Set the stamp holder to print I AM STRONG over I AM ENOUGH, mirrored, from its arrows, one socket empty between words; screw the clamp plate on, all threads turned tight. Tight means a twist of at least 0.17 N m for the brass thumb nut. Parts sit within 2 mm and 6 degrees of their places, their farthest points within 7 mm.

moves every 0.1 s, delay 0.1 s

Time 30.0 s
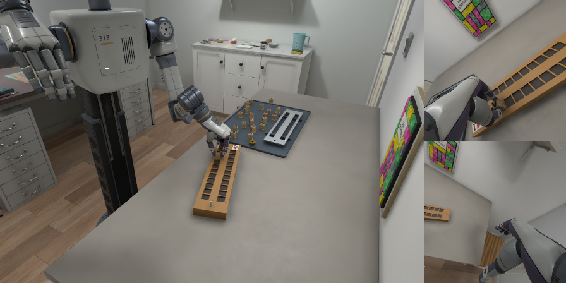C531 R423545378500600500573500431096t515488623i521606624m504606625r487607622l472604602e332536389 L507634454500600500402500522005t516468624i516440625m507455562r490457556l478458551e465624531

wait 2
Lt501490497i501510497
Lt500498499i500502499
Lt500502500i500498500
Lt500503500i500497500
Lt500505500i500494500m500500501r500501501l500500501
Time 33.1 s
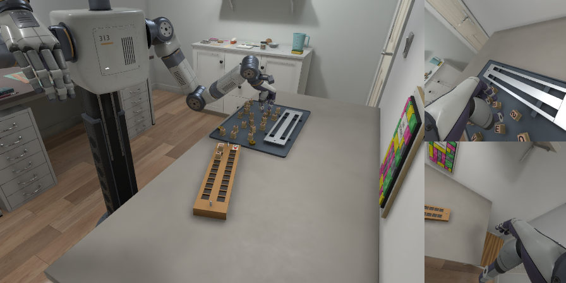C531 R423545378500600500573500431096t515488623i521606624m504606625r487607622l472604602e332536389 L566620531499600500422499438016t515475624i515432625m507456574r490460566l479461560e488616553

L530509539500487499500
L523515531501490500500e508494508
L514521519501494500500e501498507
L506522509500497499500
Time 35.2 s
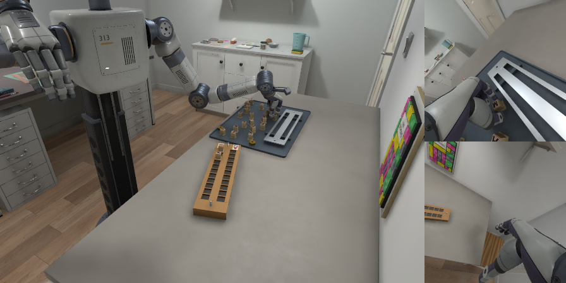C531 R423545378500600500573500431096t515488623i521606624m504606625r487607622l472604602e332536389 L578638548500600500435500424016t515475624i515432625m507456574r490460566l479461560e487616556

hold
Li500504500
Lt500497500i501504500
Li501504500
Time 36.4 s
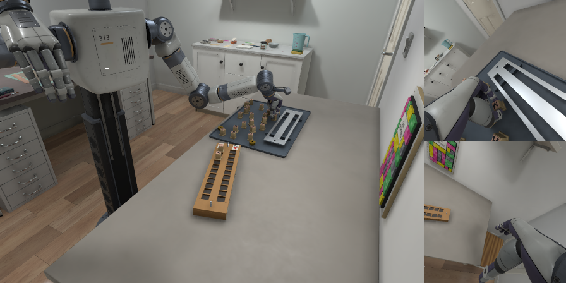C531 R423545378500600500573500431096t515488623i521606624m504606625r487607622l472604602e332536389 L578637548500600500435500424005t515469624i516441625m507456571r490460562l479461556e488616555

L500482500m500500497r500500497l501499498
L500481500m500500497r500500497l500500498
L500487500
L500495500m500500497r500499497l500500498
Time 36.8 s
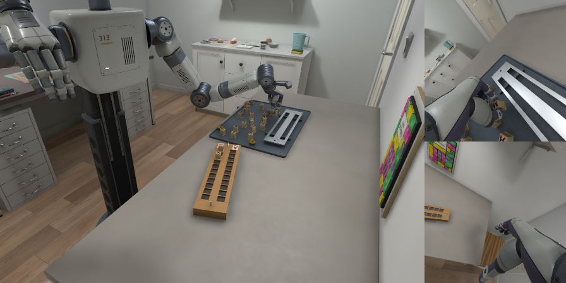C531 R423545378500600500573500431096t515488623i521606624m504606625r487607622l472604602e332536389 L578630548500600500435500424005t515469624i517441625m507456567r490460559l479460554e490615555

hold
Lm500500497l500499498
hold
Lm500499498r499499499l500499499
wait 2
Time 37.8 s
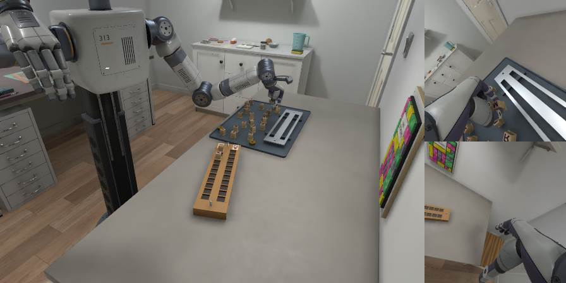C531 R423545378500600500573500431096t515488623i521606624m504606625r487607622l472604602e332536389 L577623546500600500434500425006t515469624i517441625m507455563r490457556l478458551e492613554

L474483464500510500500
L467492455500513500500
L464497450500515501500
L463499448500515501500
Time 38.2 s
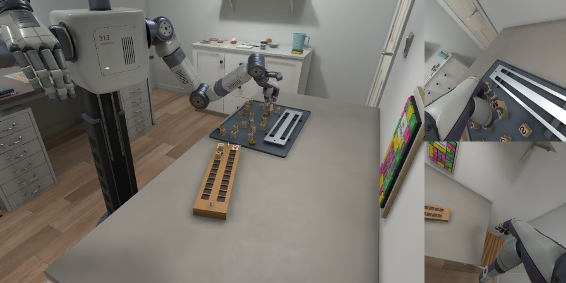C531 R423545378500600500573500431096t515488623i521606624m504606625r487607622l472604602e332536389 L564618528500600500421501438006t515469624i517441625m507455563r490457556l478458551e487617551

L463501447499515500500e485509486
L462501446499516500500t503484495e484508483
L462500447500515501500e483507478
L462500448500515501500e484506476
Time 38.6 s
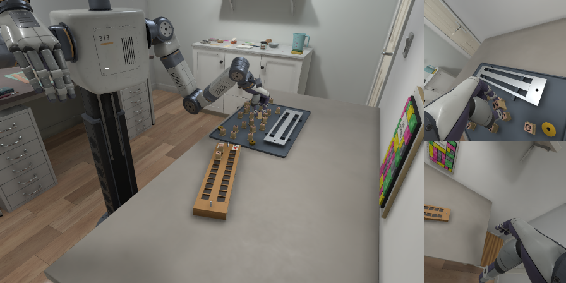C531 R423545378500600500573500431096t515488623i521606624m504606625r487607622l472604602e332536389 L548618505500600500410500457006t516468624i517441625m507455563r490457556l478458551e480620543

L463500448500515500500e485505477
L464500448500515500500e485503476
L463500447499515501500e486501476
L463500448499515501500
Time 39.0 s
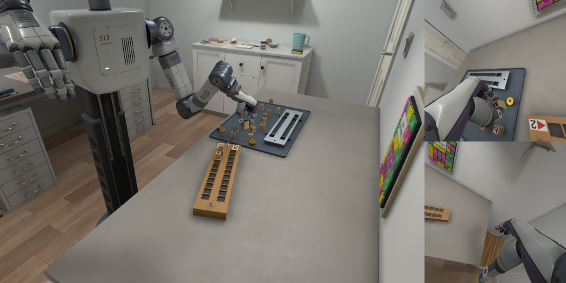C531 R423545378500600500573500431096t515488623i521606624m504606625r487607622l472604602e332536389 L531618482500600500402500478006t516468624i517441625m507455563r490457556l478458551e474621533

L463500448500515500500
L463501447500515500500
L464502449499515501500
L466505453499514501500e495497482
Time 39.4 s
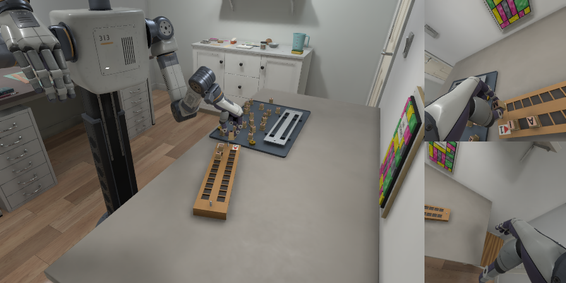C531 R423545378500600500573500431096t515488623i521606624m504606625r487607622l472604602e332536389 L515618460500600500400500501006t516468624i517441625m507455563r490457556l478458551e468621522

L473513463500511500500e498498492
L482520474500508500500e501500501
L491525487e504502510
L497525496e503504513
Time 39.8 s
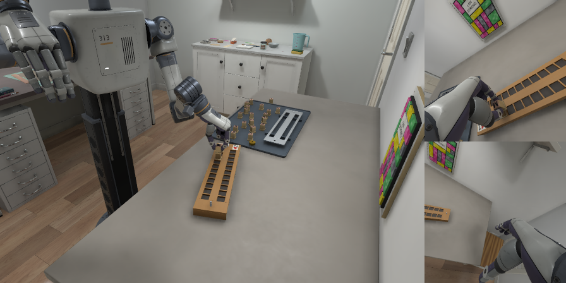C531 R423545378500600500573500431096t515488623i521606624m504606625r487607622l472604602e332536389 L507626448500600501401500513006t516468624i517441625m507455563r490457556l478458551e469620521

L500518500
L500510500
L500505501
hold
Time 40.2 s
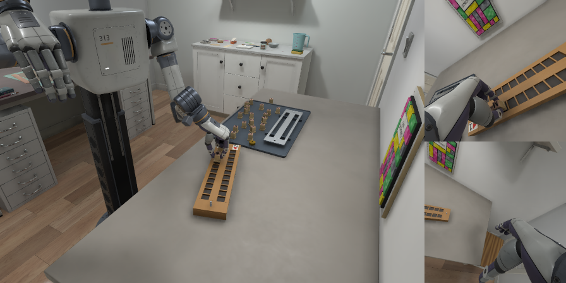C531 R423545378500600500573500431096t515488623i521606624m504606625r487607622l472604602e332536389 L506631448500600500401500513006t516468624i517441625m507455563r490457556l478458551e468621524

hold
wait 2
L500500499500502500500
L500501498500504500500
L500502499
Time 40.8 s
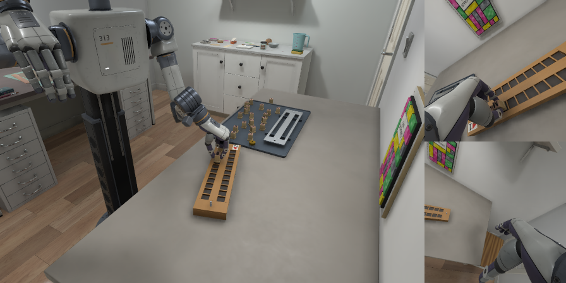C531 R423545378500600500573500431096t515488623i521606624m504606625r487607622l472604602e332536389 L507631448500600500401500514006t516468624i517441625m507455563r490457556l478458551e469621525

L500503500
L500504500500501500500
L500505500
L500506500t503484495i501514495
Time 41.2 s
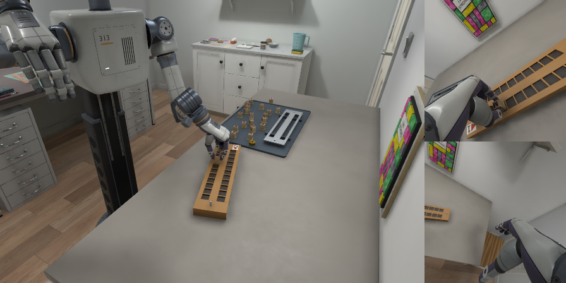C531 R423545378500600500573500431096t515488623i521606624m504606625r487607622l472604602e332536389 L507632448500600500401500517006t516469624i517441625m507455563r490457556l478458551e469622525

hold
L501500500500500500500
L501497500
hold
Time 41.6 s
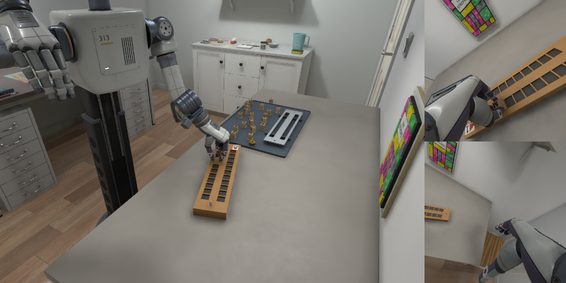C531 R423545378500600500573500431096t515488623i521606624m504606625r487607622l472604602e332536389 L507633448500600500401500517006t517469624i516441625m507455563r490457556l478458551e468622526

hold
hold
hold
L500498500
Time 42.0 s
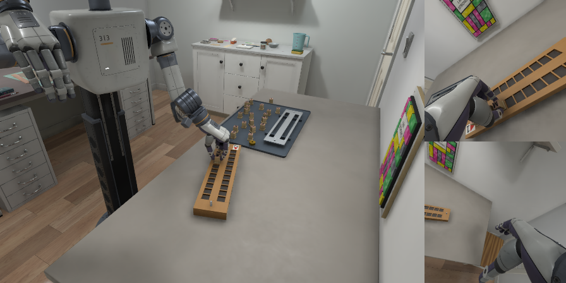C531 R423545378500600500573500431096t515488623i521606624m504606625r487607622l472604602e332536389 L507633448500600500401500517006t516469624i516441625m507455563r490457556l478458551e468622526

L499496500
L499496499
L500498499
hold
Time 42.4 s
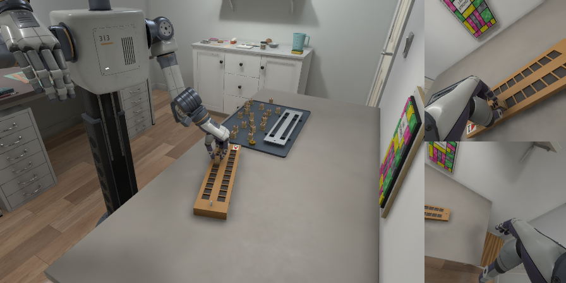C531 R423545378500600500573500431096t515488623i521606624m504606625r487607622l472604602e332536389 L506632448500600500401500517006t517468624i516441625m507455563r490457556l478458551e469622525

hold
hold
L500500501500503500500t500485495
L501500501500509500500
L501501501500510500500
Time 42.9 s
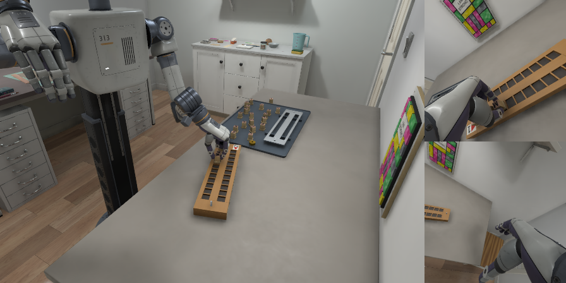C531 R423545378500600500573500431096t515488623i521606624m504606625r487607622l472604602e332536389 L507632448500600500402500520006t517468624i516441625m507455563r490457556l478458551e469622526

L501502501
L500504500
L499506500
L499506500
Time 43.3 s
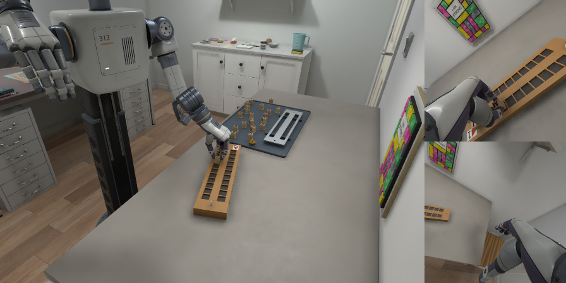C531 R423545378500600500573500431096t515488623i521606624m504606625r487607622l472604602e332536389 L507632448500600500404501527006t517468624i516441625m507455563r490457556l478458551e470622528

hold
hold
hold
hold
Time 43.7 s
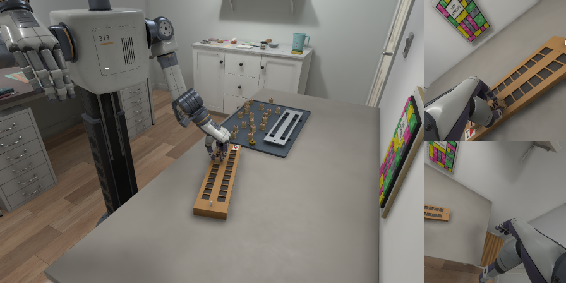C531 R423545378500600500573500431096t515488623i521606624m504606625r487607622l472604602e332536389 L507634448500600500404501527006t517469624i516440625m507455563r490457556l478458551e470622529

Lt500490497i502510497
Lt500498499i500502499
Lt500502500i500499500
Lt500503500i499497500
Lt500505500i500493500m500500501r500501501l500500501
Lt499506500i500492500m500501505r500502504l501502503
Lt499503500i500495500m500501504l500501503
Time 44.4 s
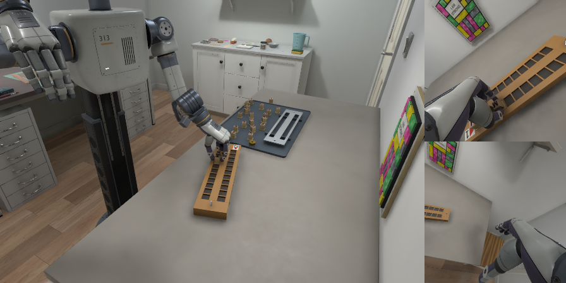C531 R423545378500600500573500431096t515488623i521606624m504606625r487607622l472604602e332536389 L507634448500600500404500527013t517473624i515435625m507455563r490458556l478458552e469622529

Lm500502508r500501506l501502505
L500497500t499499501m499501507l500501503
L501488500r500500504
L502478502r500500502l500500502
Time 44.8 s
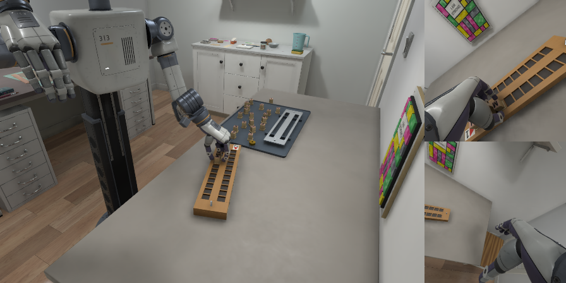C531 R423545378500600500573500431096t515488623i521606624m504606625r487607622l472604602e332536389 L507633448500600500404500527016t515475624i515431625m506457572r490459563l478461556e470622528

L505472507500497500500m500499502r500500502l501500502
L511471516500492500500
L520479529500486501500r500501501l501500501
L528487540501481501500r500501501l500500501e511498509
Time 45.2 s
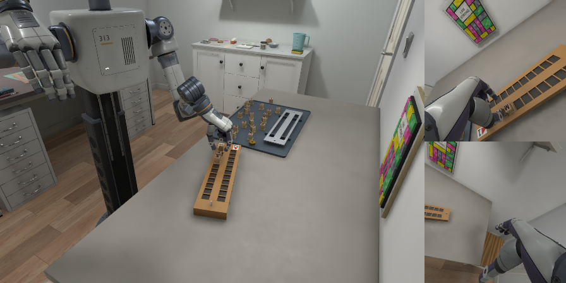C531 R423545378500600500573500431096t515488623i521606624m504606625r487607622l472604602e332536389 L510621453500600499402501520016t515474625i515431625m506456574r490459565l479461558e473620526

L534494547501477500500e507501513
L536498549500475499500e495504508
L535501549500475500500e486505502
L534501549501476500500e488503498
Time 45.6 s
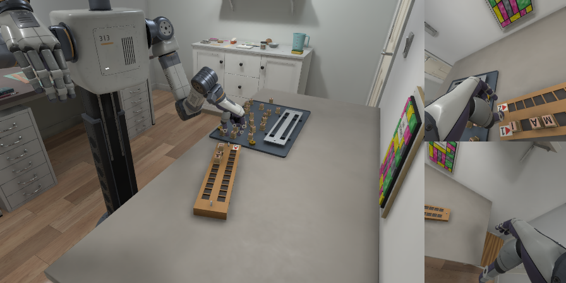C531 R423545378500600500573500431096t515488623i521606624m504606625r487607622l472604602e332536389 L525619472500600499401500486016t515474625i515431625m506456574r490460566l478461559e472622529

L535501551501475500500e495501498
L536501550501475500500e501499498
L537501550501475500500e507497498
L536501550501476499500e512496499
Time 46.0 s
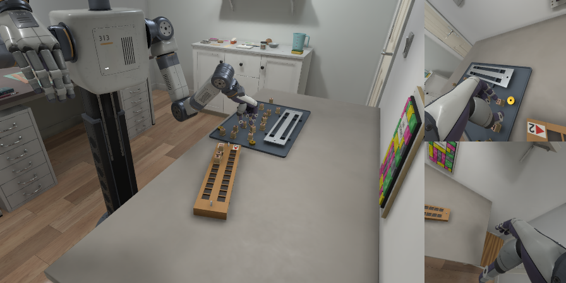C531 R423545378500600500573500431096t515488623i521606624m504606625r487607622l472604602e332536389 L540619494499600499413499451016t515474625i515431625m506456574r490460566l478461559e472621528

L536501551501475499500e516495500
L534503547501477499500
L529509540501480500500
L523516532501484500500
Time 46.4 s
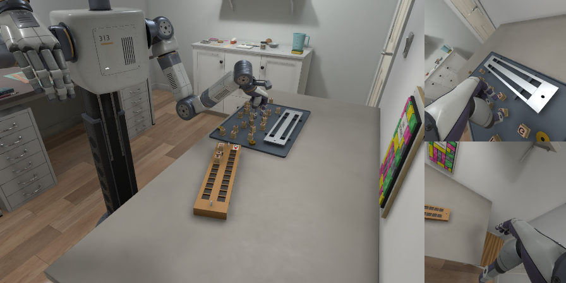C531 R423545378500600500573500431096t515488623i521606624m504606625r487607622l472604602e332536389 L554620514500600500435500424016t515474625i515431625m506456574r490460566l478461559e479619529

L513521519500490500500
L506521509500496499500
L502516503
L500509500
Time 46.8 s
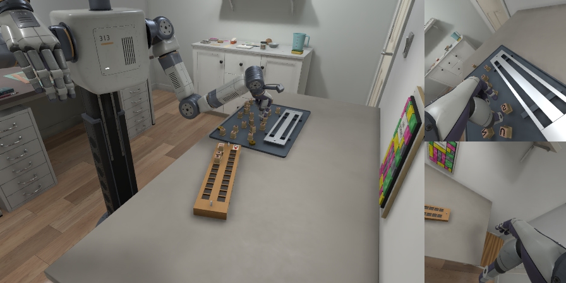C531 R423545378500600500573500431096t515488623i521606624m504606625r487607622l472604602e332536389 L560629522500600500445500417016t515474625i515431625m506456574r490460566l478461559e478620531

hold
hold
hold
L500500500
hold
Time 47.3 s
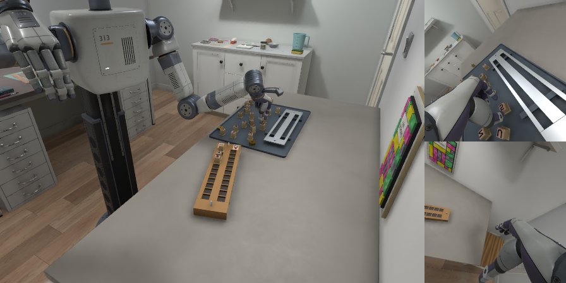C531 R423545378500600500573500431096t515488623i521606624m504606625r487607622l472604602e332536389 L560630522500600500444500417016t515474625i515431625m506456574r490460566l478461559e477620531

hold
L500505500
L500511499
L500515499
L500515500
L500513500500499500500
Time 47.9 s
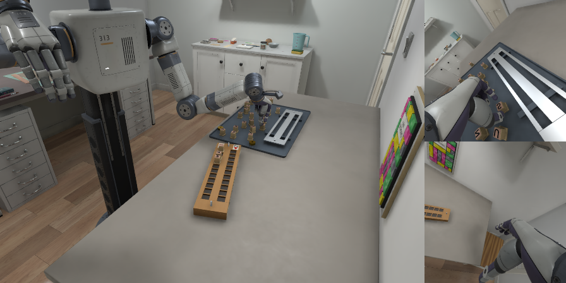C531 R423545378500600500573500431096t515488623i521606624m504606625r487607622l472604602e332536389 L560635521500600500444500417016t515474625i515431625m506456574r490460566l478461559e475621531

L500509500
L500504500
hold
hold
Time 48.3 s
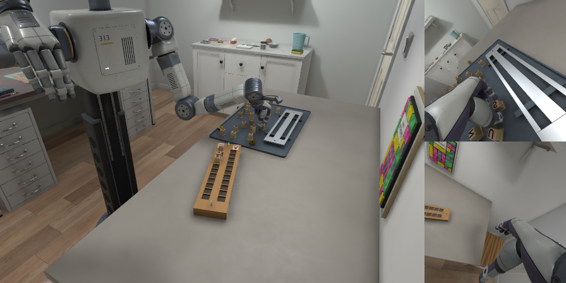C531 R423545378500600500573500431096t515488623i521606624m504606625r487607622l472604602e332536389 L560638521500600500445500416016t515474625i515431625m506456574r490460566l478461559e474621531

Lt500494500i500504500
hold
Lt500494500i500505500
Lt500495500i500505500
Lt500495500i500505500
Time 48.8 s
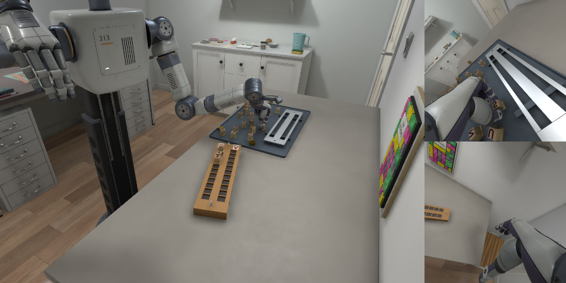C531 R423545378500600500573500431096t515488623i521606624m504606625r487607622l472604602e332536389 L560638521500600500445500416007t515468625i516436625m506456574r490460566l478461559e474621531

Lt500499499i500501499
Lt500493498i501507498m500500499r500500499
Lt501486495i502513496m500500497r500500497l501500497
Lt501482494i502517495
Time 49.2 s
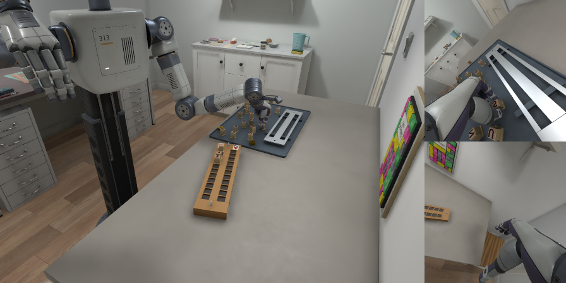C531 R423545378500600500573500431096t515488623i521606624m504606625r487607622l472604602e332536389 L560638521500600500445500416005t515467625i516438625m506456574r490460565l478461559e474621531

Lt502483494m500500497r500500497
L500497500t502483494i503517494m500500497r500500497l501499498
L500492500m500500497l501499498
L500485500m500500497r500500497l500500498
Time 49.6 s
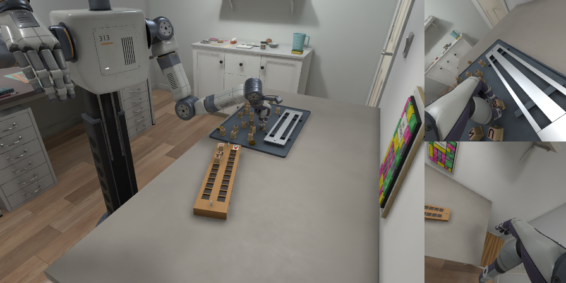C531 R423545378500600500573500431096t515488623i521606624m504606625r487607622l472604602e332536389 L560637522500600500445500416004t515466624i515438625m506456570r490460561l479460555e475621531

L500480500m500500497l500500498
L500483500m500500497r500499497l500500498e508497501
L500491500
Lm500500497l500499498
